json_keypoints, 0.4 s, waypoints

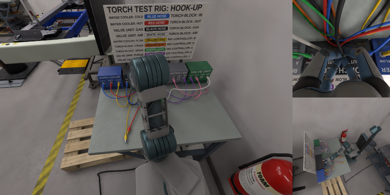R 686 138 87, 75 -4 -66, 51 66 54, 3, tips 0 -13 156, 24 0 160, 0 9 154, -9 0 154. Base. Head -6 49. Camera 18 155 688, 66 -7 -75, -10 -100 0
{"arm": {"points": [596.0, 143.1, 166.4, 680.2, 130.3, 81.1, 692.0, 145.5, 93.5], "thumb": [0.0, -12.7, 155.6], "index": [24.3, 0.0, 160.3], "middle": [0.0, 9.2, 153.9], "ring": [-9.4, 0.0, 153.7]}, "base": [0.0, 0.0, 0.000], "head": [-0.100, 0.849]}

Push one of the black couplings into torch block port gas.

{"arm": {"points": [598.3, 143.9, 166.3, 683.2, 132.0, 81.8, 693.5, 145.3, 92.7], "thumb": [0.0, -2.6, 150.5], "index": [-4.7, 0.0, 145.3], "middle": [0.0, -2.8, 146.9], "ring": [2.7, 0.0, 146.7]}, "head": [-0.101, 0.849]}
